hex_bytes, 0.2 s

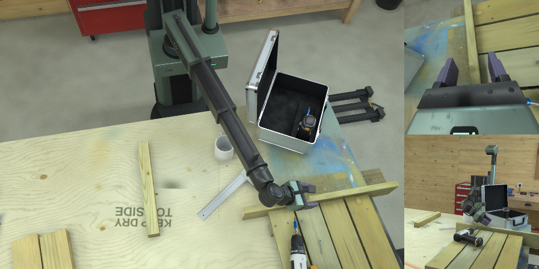R 396 1208 440, 86 49 16, 18 0 -98, 62. Base. Camera 2155, 0 87 50, 100 -1 0

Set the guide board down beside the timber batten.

7B380C8A67FB7277F66D3800800800
